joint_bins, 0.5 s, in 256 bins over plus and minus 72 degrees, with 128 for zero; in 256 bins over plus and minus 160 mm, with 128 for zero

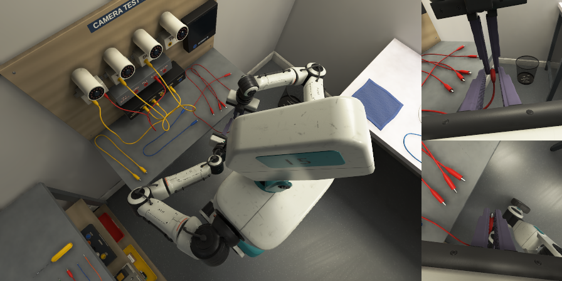R joints 58 58 -61 131 79 -102 -46, 335 -228 61, -1 1 -100, -91 -41 0, 10. L joints 59 18 -104 122 -10 -44 -109, 321 -191 71, 36 -86 -35, -92 -39 0, 26. Torso joints 342. Base. Camera 107 223 1038, 22 -27 -94, -69 -72 4

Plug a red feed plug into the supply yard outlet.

128 128 128 128 128 128 128 1 125 126 127 122 125 130 129 52 128 128 128 128
